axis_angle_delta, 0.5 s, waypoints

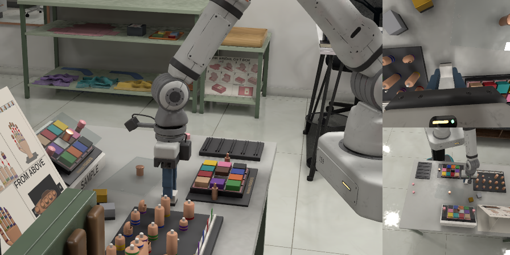R 563 64 22, -1 0 -100, -33 -94 0, 30. Camera 744 1344 606, -16 -93 -32, -99 16 3

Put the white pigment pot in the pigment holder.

position: -3.5 -2.0 6.0; rotation: 0.90 0.24 -0.36 1.8; gripper: 0.0
